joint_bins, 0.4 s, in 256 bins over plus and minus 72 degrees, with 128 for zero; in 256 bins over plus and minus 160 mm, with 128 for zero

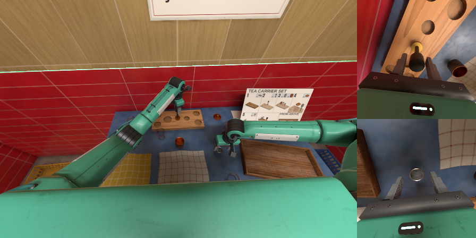R joints 68 60 -105 125 -119 70 -109, 401 -265 97, 0 1 -100, 0 100 1, 66. L joints 50 -4 -42 62 29 -102 151, 677 -20 135, 1 0 -100, -93 -36 -1, 46. Torso joints 826. Base. Camera 131 -5 749, 60 -2 -80, -4 -100 0

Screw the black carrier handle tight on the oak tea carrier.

128 128 128 128 128 128 128 153 128 128 128 127 128 128 126 53 128 128 128 128
